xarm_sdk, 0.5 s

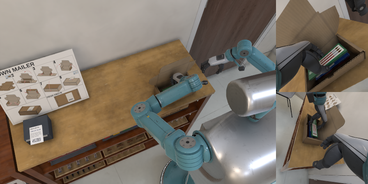R 462 -188 921, 0 0 -100, 52 85 0, 62, tips 15 8 124, 21 86 125, 4 86 126. L 473 11 867, -1 1 -100, -100 -5 1, 36, tips 15 -20 124, 21 -71 125, 4 -72 125. Base. Camera -40 516 1964, 45 -23 -87, -40 -91 3
right.set_servo_cartesian([462.2, -187.9, 921.3, 179.8, 0.0, 148.5])
right.set_gripper_position(552)
right.move_thumb(14.8, 8.3, 124.1)
right.move_index(21.3, 85.6, 125.5)
right.move_middle(4.4, 85.6, 125.7)
left.set_servo_cartesian([472.8, 11.0, 866.9, 179.4, 0.5, -87.4])
left.set_gripper_position(320)
left.move_thumb(15.1, -20.4, 124.5)
left.move_index(20.8, -71.4, 125.1)
left.move_middle(3.5, -71.9, 125.3)
base.move(0.0, 0.0, 0.0)

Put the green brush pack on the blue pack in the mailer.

right.set_servo_cartesian([462.0, -187.8, 921.5, 179.7, 0.0, 148.5])
right.set_gripper_position(553)
right.move_thumb(15.5, 8.6, 124.1)
right.move_index(21.2, 85.9, 125.5)
right.move_middle(4.4, 85.3, 125.7)
left.set_servo_cartesian([474.8, 12.5, 840.3, 179.9, 0.0, -87.4])
left.set_gripper_position(188)
left.move_thumb(16.4, -39.4, 120.3)
left.move_index(21.0, -59.1, 122.3)
left.move_middle(3.8, -64.5, 123.3)
